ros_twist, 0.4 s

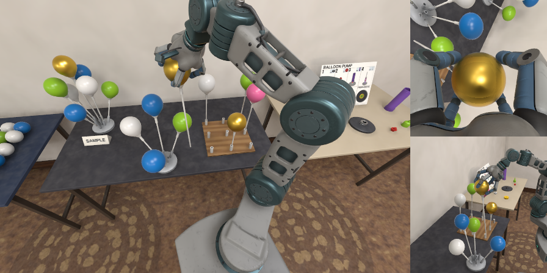R 573 33 1284, 65 20 -74, 73 -46 51, 90, tips 0 -54 157, 54 0 158, 0 54 158, -54 0 158. Base. Camera 13 136 1565, 62 -23 -75, -34 -94 0

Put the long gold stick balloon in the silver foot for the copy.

twist: {linear: {x: 0.015, y: 0.223, z: -0.018}, angular: {x: 0.06, y: -0.12, z: 0.40}}
gripper: {position: 0.075}
thumb: {thumb_x: 0.000, thumb_y: 0.000, thumb_z: 0.000}
index: {index_x: 0.000, index_y: 0.000, index_z: 0.000}
middle: {middle_x: 0.000, middle_y: 0.000, middle_z: 0.000}
ring: {ring_x: 0.000, ring_y: 0.000, ring_z: 0.000}
cmd_vel: {linear: {x: 0.000, y: 0.000}, angular: {z: 0.000}}
